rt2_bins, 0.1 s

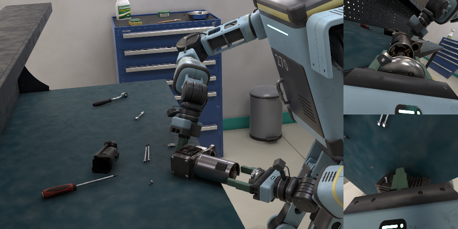R 447 -26 31, 32 29 -90, -63 -64 -43, 0. L 304 147 33, 72 -70 2, -69 -72 5, 71. Base. Camera 655 1385 697, -13 -93 -34, -99 15 -5

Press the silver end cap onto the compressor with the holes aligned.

0 128 128 128 128 128 128 254 127 129 128 105 148 125 112 128 128 128
